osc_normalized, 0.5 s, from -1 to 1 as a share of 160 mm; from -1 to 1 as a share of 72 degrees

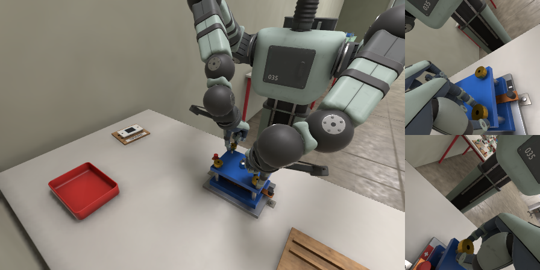R 393 -54 891, 1 -1 -100, -98 22 -1, 10, tips 12 24 104, 12 55 105, 6 38 53, -9 36 47. L 479 58 882, -1 0 -100, 86 51 -1, 11, tips 12 -22 104, 13 -55 105, 6 -36 62, -9 -34 55. Base. Camera 853 128 1239, -71 -45 -54, -55 84 2

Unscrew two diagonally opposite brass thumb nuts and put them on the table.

[0.000, 0.001, 0.000, 0.000, 0.000, 0.000, 1.00, 0.000, 0.000, 0.000, 0.000, 0.000, 0.000, 0.000, 0.000, 0.000, 0.000, 0.000, 0.000, -0.003, 0.002, 0.001, 0.007, 0.001, 0.765, 1.00, 0.006, -0.038, -0.013, 0.008, 0.034, -0.011, 0.000, -0.001, -0.026, 0.000, 0.000, -0.018, 0.000, 0.000, 0.000]
